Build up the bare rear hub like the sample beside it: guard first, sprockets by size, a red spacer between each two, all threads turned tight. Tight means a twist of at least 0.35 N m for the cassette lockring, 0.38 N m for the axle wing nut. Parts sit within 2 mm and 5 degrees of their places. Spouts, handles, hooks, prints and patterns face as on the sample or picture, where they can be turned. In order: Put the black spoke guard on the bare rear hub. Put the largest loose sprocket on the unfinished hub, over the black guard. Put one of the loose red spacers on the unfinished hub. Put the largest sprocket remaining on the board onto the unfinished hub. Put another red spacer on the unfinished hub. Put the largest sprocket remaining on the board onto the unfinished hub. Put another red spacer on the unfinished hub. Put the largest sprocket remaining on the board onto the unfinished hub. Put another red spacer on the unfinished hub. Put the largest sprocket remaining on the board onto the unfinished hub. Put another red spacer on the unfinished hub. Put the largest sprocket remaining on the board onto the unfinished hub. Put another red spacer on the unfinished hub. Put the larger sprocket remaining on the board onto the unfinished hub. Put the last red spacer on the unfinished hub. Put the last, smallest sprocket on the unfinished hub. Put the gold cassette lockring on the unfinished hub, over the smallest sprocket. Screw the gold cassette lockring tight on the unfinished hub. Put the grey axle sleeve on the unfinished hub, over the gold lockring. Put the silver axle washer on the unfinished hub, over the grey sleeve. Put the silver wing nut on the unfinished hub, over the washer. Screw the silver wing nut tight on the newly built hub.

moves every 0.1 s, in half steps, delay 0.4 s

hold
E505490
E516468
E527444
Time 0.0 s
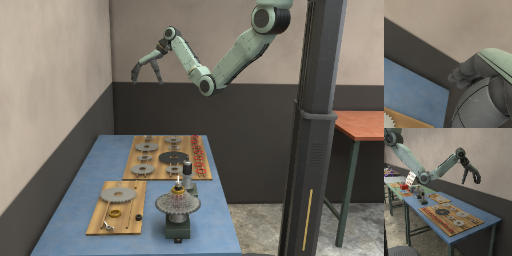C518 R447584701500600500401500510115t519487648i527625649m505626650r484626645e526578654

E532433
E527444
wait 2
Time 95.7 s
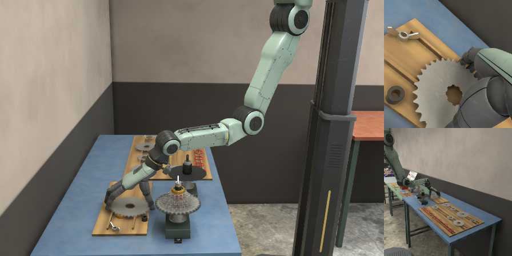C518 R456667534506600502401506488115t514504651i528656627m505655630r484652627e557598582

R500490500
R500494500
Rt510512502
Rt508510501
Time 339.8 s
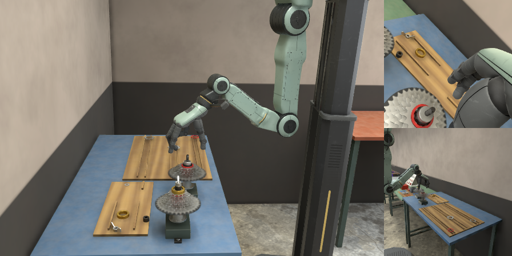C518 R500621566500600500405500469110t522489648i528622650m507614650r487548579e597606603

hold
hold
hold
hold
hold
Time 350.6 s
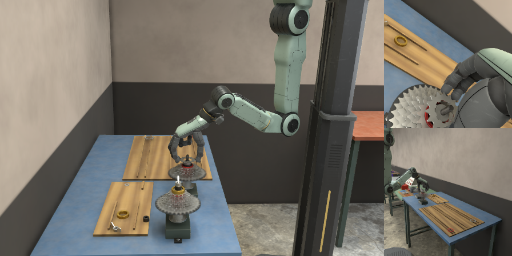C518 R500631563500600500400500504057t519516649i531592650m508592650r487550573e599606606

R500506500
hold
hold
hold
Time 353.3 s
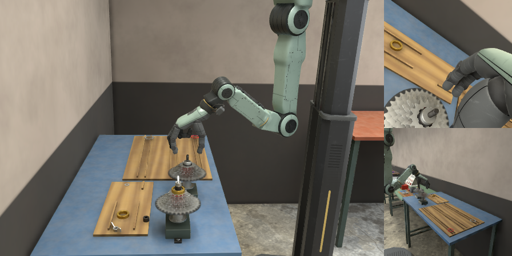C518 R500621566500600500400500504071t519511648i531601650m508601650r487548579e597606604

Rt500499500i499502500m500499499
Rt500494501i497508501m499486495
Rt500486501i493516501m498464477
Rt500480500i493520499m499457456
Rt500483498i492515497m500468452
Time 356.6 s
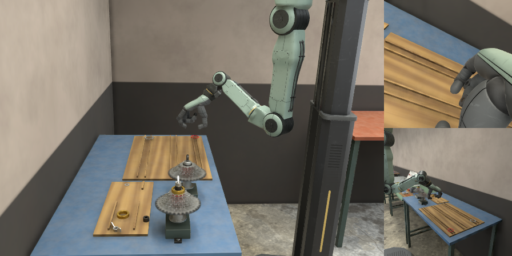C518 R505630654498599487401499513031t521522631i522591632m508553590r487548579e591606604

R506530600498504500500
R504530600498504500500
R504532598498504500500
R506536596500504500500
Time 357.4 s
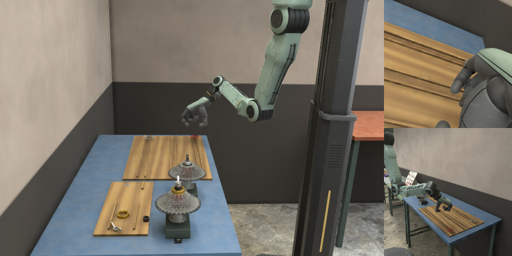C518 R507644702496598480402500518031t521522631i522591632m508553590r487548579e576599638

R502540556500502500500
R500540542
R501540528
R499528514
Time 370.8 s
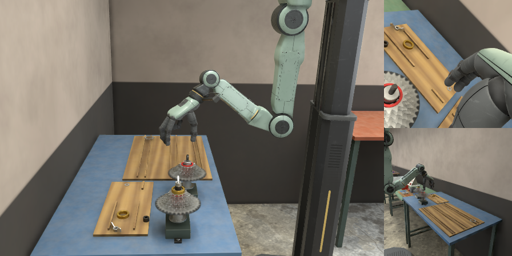C518 R492619586500600499407499464086t519506649i530610650m508612650r487548580e592606602

R466500600502508500500t500503500
R466500600500508502500i500497500m500497500
R466502600500506502500t501513499i500492500m500492499r500501497
R466500602502508500500t500501500i500499500m499500500r500501500
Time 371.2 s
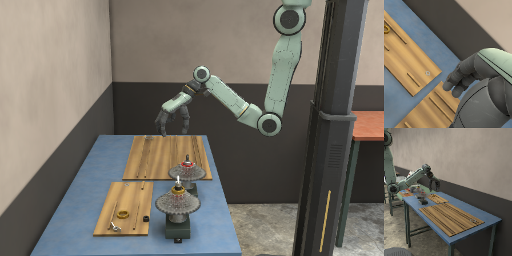C518 R483619611500600499405500469068t519512649i530599650m508599650r487548580e580606606

R466500600502508500500t500498500i500502500m500502500r500500501
R464502600502508500500
R466502600502508500500
R466500600502506502500
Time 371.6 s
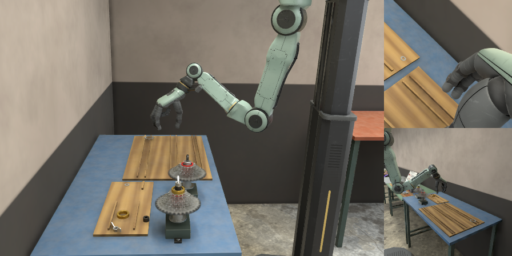C518 R477619631499600498404499473059t520517649i530595650m508595650r487548579e572604612

R466500600500506502500
R466502600500508502500
R466502598502508500500
R466502598502506500500
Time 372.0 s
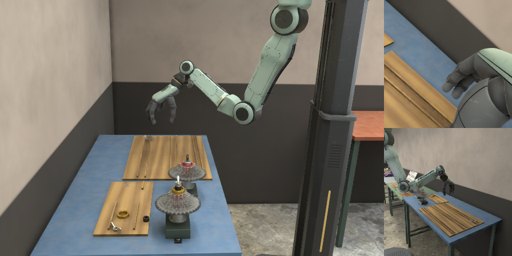C518 R468620657500600498402500479063t519515649i530597650m508597650r487548580e559598626

R466502600502506502500
R466502600502506502500
R465500594502506502500
R467500588502506502500
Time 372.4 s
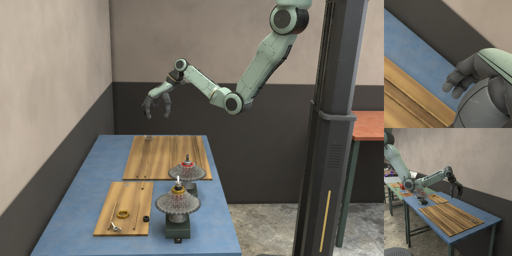C518 R461620677500600498401500484063t519515649i530597650m508597650r487548580e552592636

R472502577
R475502569502504502500
R476502561
R479500552
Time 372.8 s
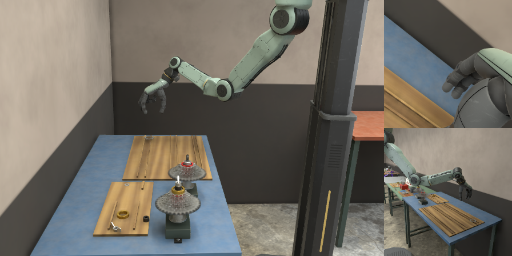C518 R454620699500600497401499488063t519515649i530597650m508597650r487548580e544580650

R484500542
R490500521
R496500504
hold
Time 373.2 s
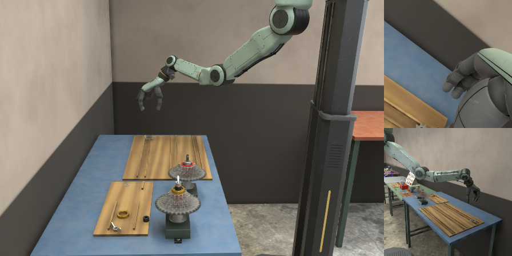C518 R448621715499600497400499490063t519515649i530597650m508597650r487548580e537565662

hold
hold
hold
R500504500
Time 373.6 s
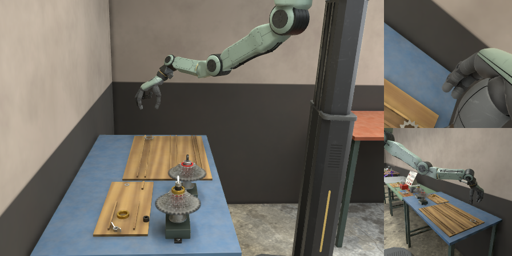C518 R446621721499600498400499490063t519515649i530597650m508597650r487548580e534557667

R500514500e498512500
R500526500e498528500
R500536500e500538500
R498546500e498538500
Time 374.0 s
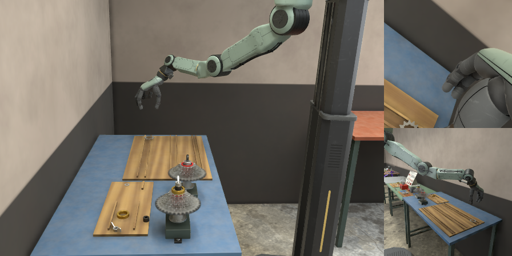C518 R446621721499600498400499490063t519515649i530597650m508597650r487548580e534557666

R498550500e498538500
R500544500e500540500
R502540498e500540500
R502536498e500538500
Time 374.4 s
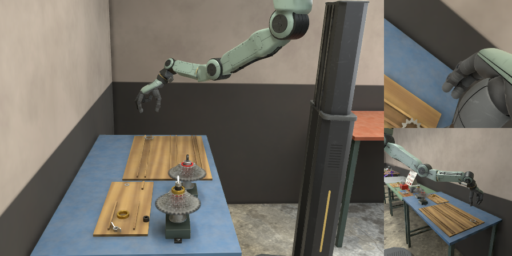C518 R446628721499600498400499490063t519515649i530597650m508597650r487548580e534565667

R500534500e500536500
R500536500e500538500
R500538500e500538500
R500538500e500538500
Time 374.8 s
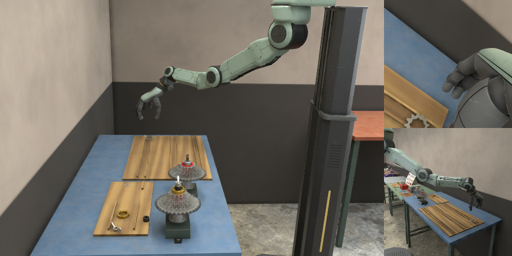C518 R446637721499600498400499490063t519515649i530597650m508597650r487548580e534571667

R500536500e500538500
R500536500e500538500
R500538500e500538500
R500536500e500540500
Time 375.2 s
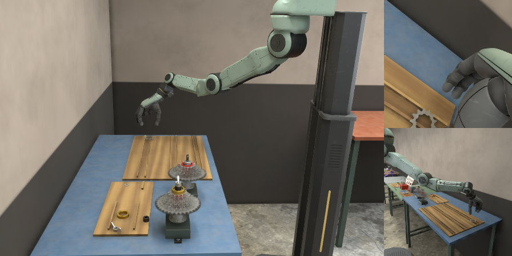C518 R446645721499600498400499490063t519515649i530597650m508597650r487548580e534579667

R500532498e500542498
R500524498e500538498
R500510500e500520500
Re500504500
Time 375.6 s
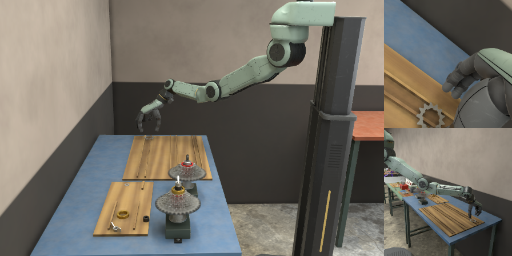C518 R446654721499600498400499490063t519515649i530597650m508597650r487548580e534588667

hold
hold
hold
R498514498500502498500
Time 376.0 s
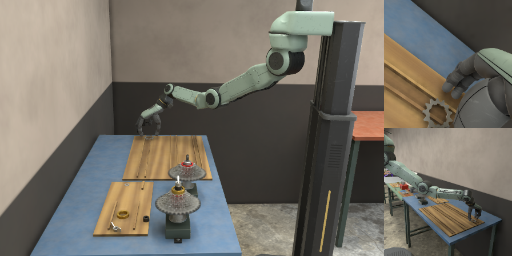C518 R446659721499600498400499490063t519515649i530597650m508597650r487548580e534596666

R496524498
R496526498
R498522500
R500512500
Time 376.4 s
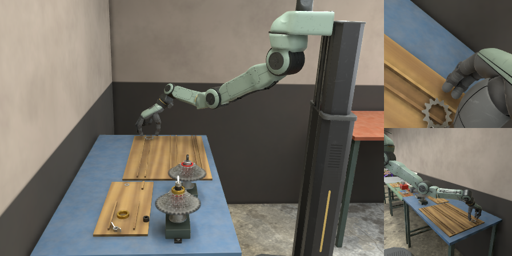C518 R446659721499600498400499491063t519515649i530597650m508597650r487548580e534595666

hold
hold
R498504498t499504500i500497500m500497500
R496504498t499508500i500493500m500493500
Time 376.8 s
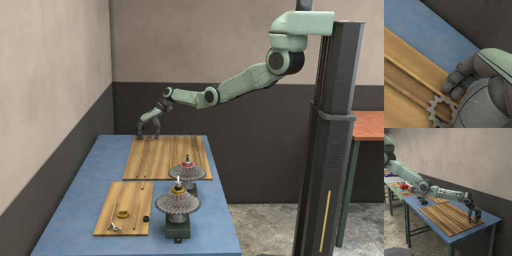C518 R445664721500600498400499491063t520515649i530597650m508597650r487548580e533593667

R494504499t500511500i500490500m500490500
R494504499t500512500i500489500m500489500
Rt500512500i500495500m500495500
Rt500502500i500499500m499500500
R500502498t500504499i500499499m500500499r500500497
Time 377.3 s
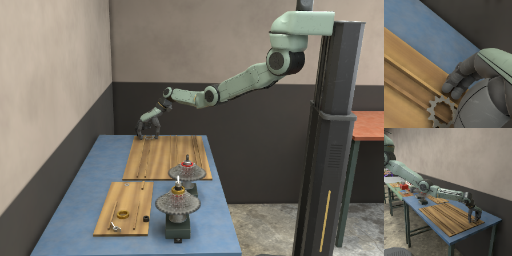C518 R445664721500600498400500491060t520516649i530594650m508594650r487548580e532592667

R500500498m500499499r500500496
R500494500t501506499i500496499m500496499
R500490500r500500497
R500486500
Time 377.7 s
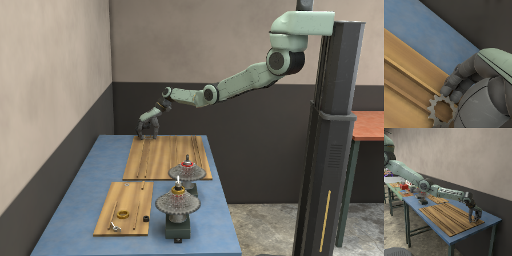C518 R444664721500600498400500491049t519520650i531588651m508588650r487548580e531591668

R500488500r500501498
R500492500
hold
hold
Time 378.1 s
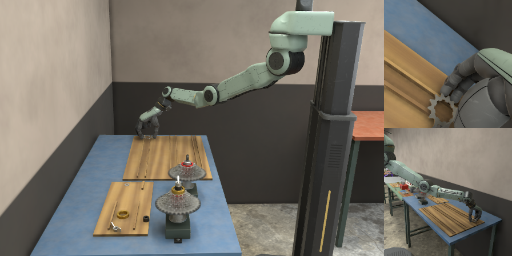C518 R444663721500600498400500491049t520520649i531588650m508587650r487548576e532592667

hold
R500496500
R500488500e498486502
R500478500e498472502
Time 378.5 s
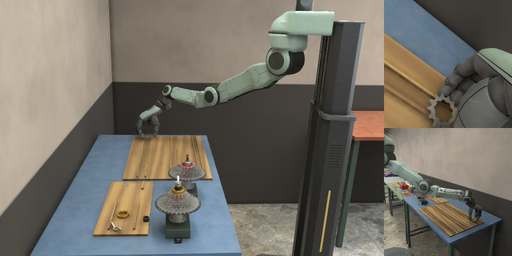C518 R444661721500600498400499491049t520520649i531588650m508587650r487549574e532593667

R500466500e498462502
R500460498e498458500
R500450500e498456500
R500442500e500458500
R500446500e500458500
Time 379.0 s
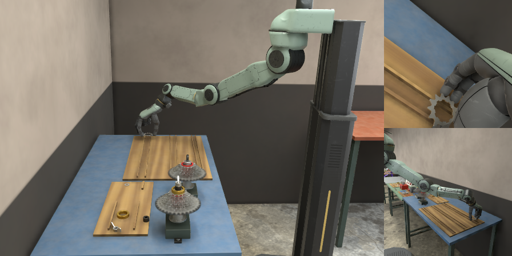C518 R444658721500600498400499491049t520520649i531588650m508587650r487549574e532590667

R500456500e500456500
R502460498e498456500
R500458500e498456500
R500458500e498456500
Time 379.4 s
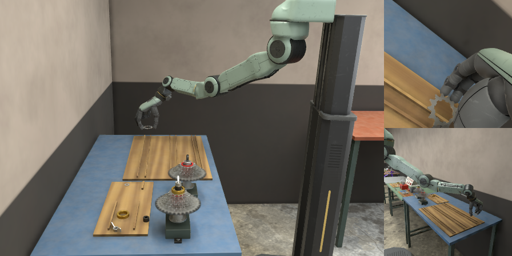C518 R444647721500600498400499491049t520520649i531588650m508587650r487549574e532580667

R500456500e500456500
R500456500e500456500
R500456500e500456500
R500456498e500456500
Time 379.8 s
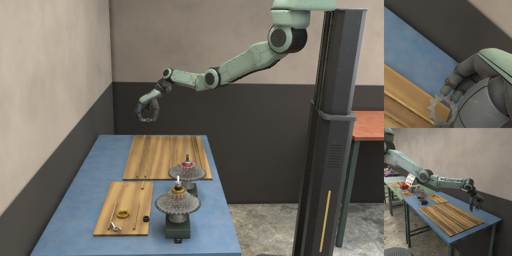C518 R444637721500600498400500491049t520520649i531588650m508587650r487549574e532571667

R500456498e500456500
R502458500e498456500
R502458500e498454502
R500462500e498454502
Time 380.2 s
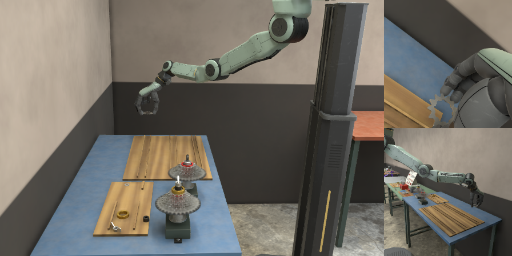C518 R444626721500600498400499491049t520520649i531588650m508587650r487549574e532558667

R500470500e496454502
R500482500e498472502
hold
hold
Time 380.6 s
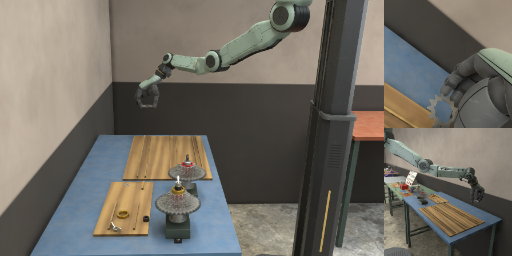C518 R444618721500600498400500491049t520520649i531588650m508587650r487549574e532551667

hold
hold
R502498496
R506496481
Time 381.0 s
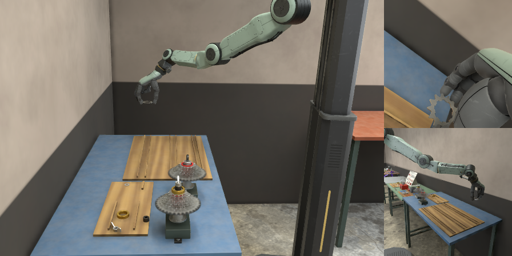C518 R444614721500600498400500491049t520520649i531588650m508587650r487549574e532545667

R511496467
R516498456
R519496448
R520498442
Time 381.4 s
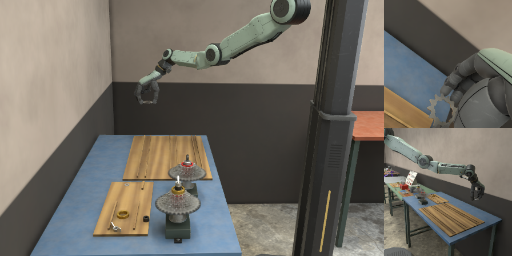C518 R444614721500600498400499491049t520520649i531588650m508587650r487549574e532546667

R524500435500498498500
R527500425
R530500417
R531500408
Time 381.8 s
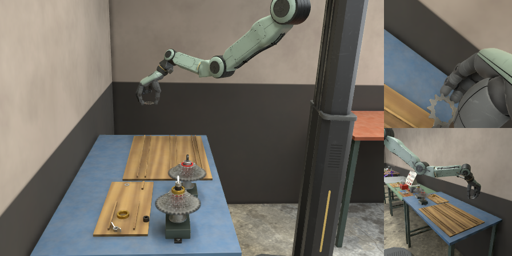C518 R448613710499600499400499491049t520520649i531588650m508587650r487549574e539563656

R532500404498498498500
R534502402
R534502402498498500500
R534502402
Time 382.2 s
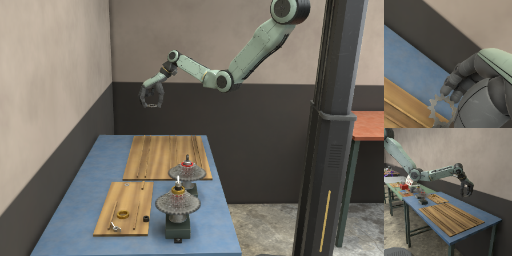C518 R453613695500600499400500491049t520520649i531588650m508587650r487549574e545573646

R534502402500496498500
R534502402
R532502402
R532504402498498498500
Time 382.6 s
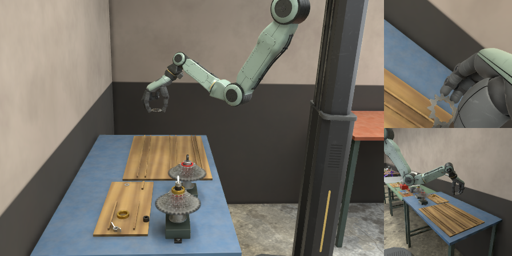C518 R461613674499600499401499490049t520520649i531588650m508587650r487549574e554584632

R534504404
R534504404498498500500
R534504402
R534504402500498498500
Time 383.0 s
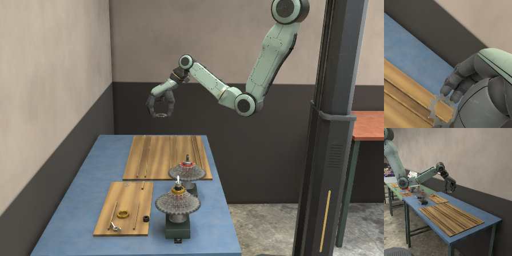C518 R470613649500600500401500488049t520520649i531588650m508587650r487549574e567593616

R532504404500496498500
R532504404
R534504404498498500500
R534506404
